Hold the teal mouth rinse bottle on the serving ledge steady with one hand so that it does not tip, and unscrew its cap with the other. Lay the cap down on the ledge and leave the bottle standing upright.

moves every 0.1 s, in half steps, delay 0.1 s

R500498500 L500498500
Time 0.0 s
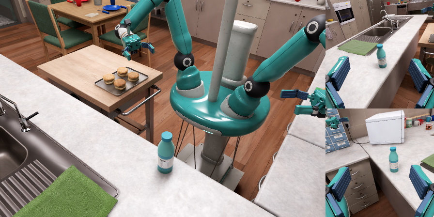C538 R480608478547507412412510454096e507564555 L595601393400507506507518598096e636567452

R502502495 L494498501494504501500
R503508488501500502500 L481498502485510500495
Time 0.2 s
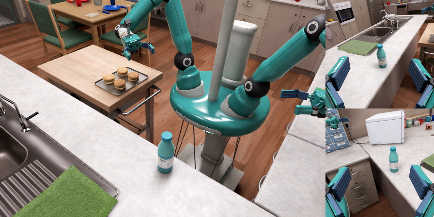C538 R481609478547507412412510454096e507564554 L595601393400507507508520598096e636567452

R506518473503500503500 L462498503471522499500
R509530459506500504500 L441498504454536498490
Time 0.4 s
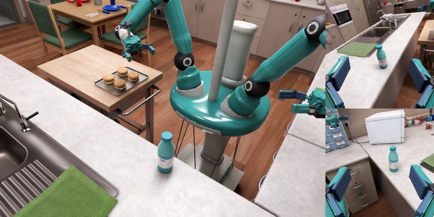C538 R481611475547509412412509454096e506564554 L591601393401508514516530594095e636568450

R511540445507502506500 L424500504438548498500
R514546435508502508500 L413502505429558497496
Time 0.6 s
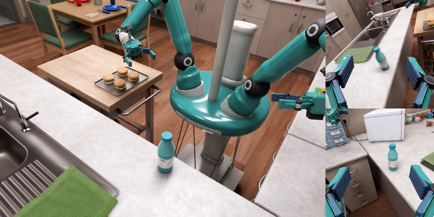C538 R483615469546512412411509455096e503565553 L582602394405514529532550581086e634569445

R515550433508500508500 L408502504425562497500
R515552433509500507500 L406504505421562499495
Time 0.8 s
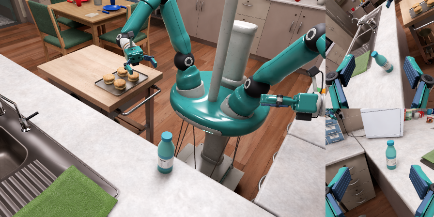C538 R484621461546516413411508455096e499566549 L572602394415527545549569553082e630572438

R515552433509502507500 L405506506420564501500
R517552434508502508500 L406508503421564503495
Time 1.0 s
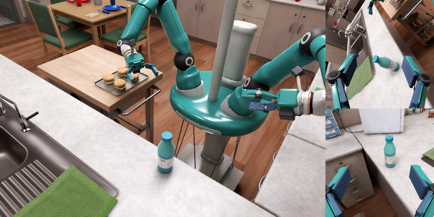C538 R486627454545520413411507455096e495567545 L561603394427542554558580516077e623574432

R517552434508502509500 L407510501424562504500
R517552432508502509500 L407512501425562504495
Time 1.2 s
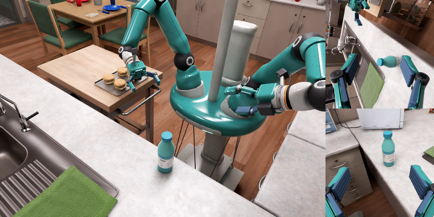C538 R488633446544524414411505456096e491569540 L551605394440558556556579478073e614575428

R517550432508502508500 L408516502427564503500
R517550432509502507500 L407518501429564502496
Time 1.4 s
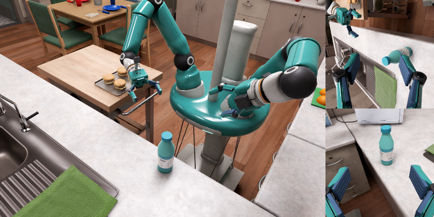C538 R490639439543528414410504456096e488571533 L540607394454573551546569444068e603577426

R517552434509500507500 L409522500434562498500
R517552434508500508500 L410526499437560494495
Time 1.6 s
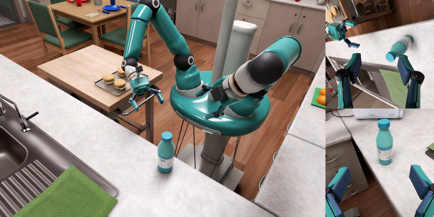C538 R492645431543532416410504456096e485573526 L530609394466585540529550419064e592580426

R518552436508502508500 L414534497441560490500
R520548439508502508500 L421540499446560486497
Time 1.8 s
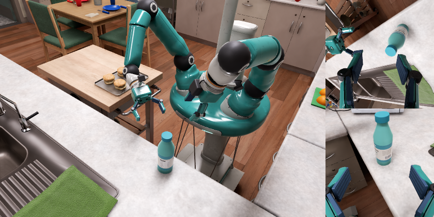C538 R494651424542536416410502456096e483576518 L520613394477594527510529405059e580583427

R518544445508502508500 L435544500454558485500
R516538452507500506500 L450544500462554482500
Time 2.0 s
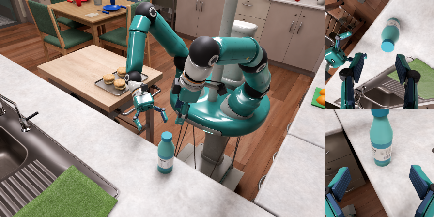C538 R496657417540540418410501456096e483579512 L512618394488598513489512401056e571587430

R514528466504500505500 L469536498473544483500
R508516479 L482526499484530487500
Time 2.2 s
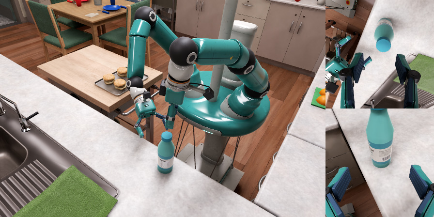C538 R498660413540542418410501456096e483581507 L508623393496600504472503404056e564590432

R506506489501502502500 L494514501491516493500
L500502500497506497500
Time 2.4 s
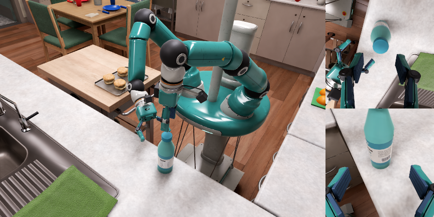C538 R499662412539542418410500457096e483582505 L507625393500600500465500406056e563590433

L503496501
hold
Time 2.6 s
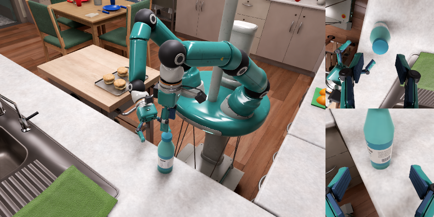C538 R499661412539543418410500457096e483582505 L508625393500600500465500406056e563591433

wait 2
L501496502
R501494502 L501494502
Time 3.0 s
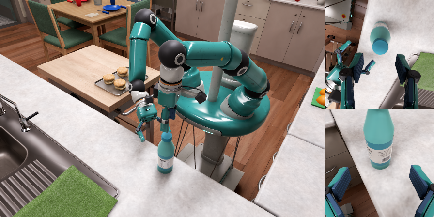C538 R499661412539543418410500457096e483582505 L508625393500600500465500406056e563590433

hold
hold
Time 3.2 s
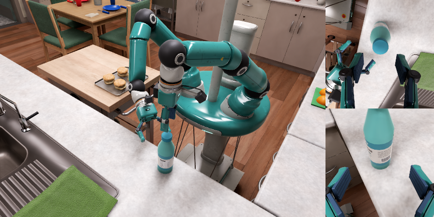C538 R499661412539542418410500457096e483581506 L508625393500600500465500406056e563591433

hold
R505502491 L501502502500524500500
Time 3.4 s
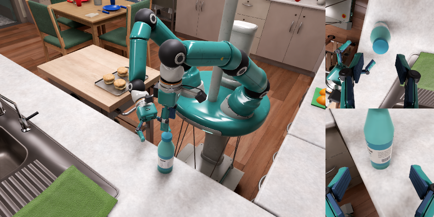C538 R499661412539543418410500457096e483581506 L508625393500600500465500406056e563591433

R511508480 L501506502500552500500
R518514466 L500512500500570500500
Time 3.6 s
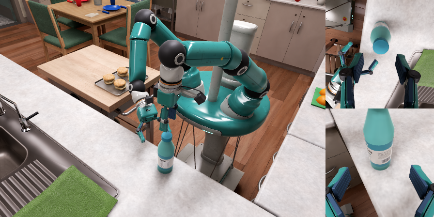C538 R500662410539543418410500457096e483582503 L507626394500600500448500415056e563590433

R522518456 L500516500500582500500
R523522453 L501518502500590500500
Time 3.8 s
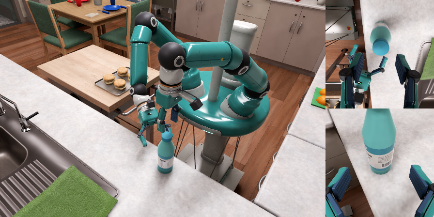C538 R502665405539543418410500457096e484585499 L507628393500600500424501435056e564589433

R524522455 L503518501498590501500
R521520458 L503518501498590501500
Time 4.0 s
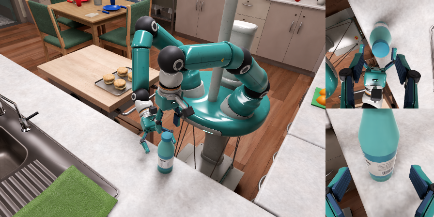C538 R505667399539543418410500457096e485588494 L507630393500600500406500465056e566588433

R519516464500500500487 L501516502500588500500
R514510472 L500512500500576500500
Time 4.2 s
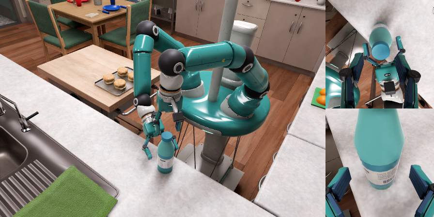C538 R507670395539543419410500457096e486590490 L508632393500600500400500498056e567587433

R510506483500500500460 L500506500500560500500
R504502494500500500460 L503500501500534500500
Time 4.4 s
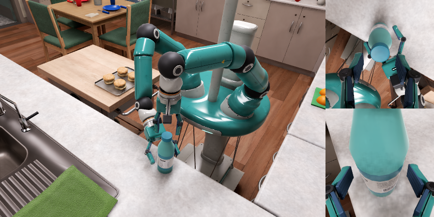C538 R508671393539543419410500456078e487592488 L507634393500600500402500521056e567587432

R502498499500500500460
R501496502498500501460 L501498502
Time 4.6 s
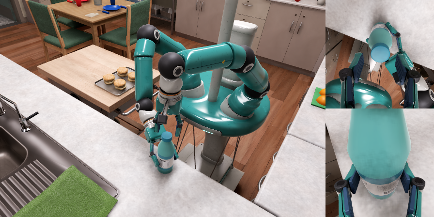C538 R508671392539543419410500457059e487592487 L508634393500600500403500526056e567587432

R501496502500500500490
R501498502500500500490
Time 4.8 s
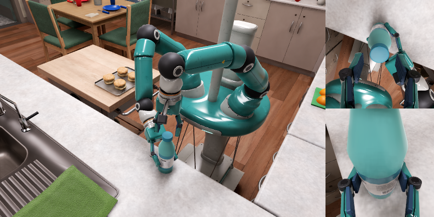C538 R508671393539543419410500457057e487592488 L507634393500600500403500526056e567587432

R501498502500500500490 L501496502
R501498502500500500490
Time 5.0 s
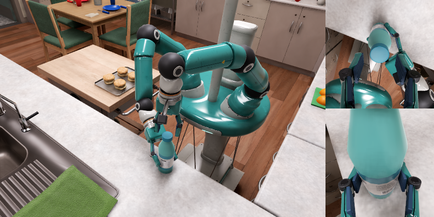C538 R508671393539543419410500457057e487592488 L507634393500600500403500526056e567587432

hold
hold
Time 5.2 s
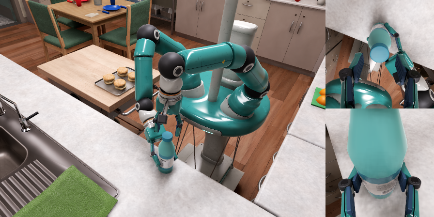C538 R508671393539543419410500457056e487592488 L507634393500600500403500526056e567587432

hold
hold
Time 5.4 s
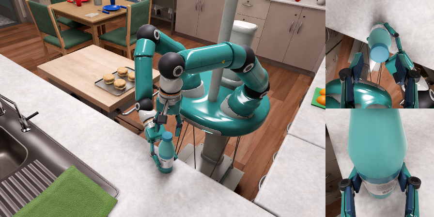C538 R508671393539543419410500456056e487592488 L507634393500600500403500526056e567587432

L500508500
L500520500
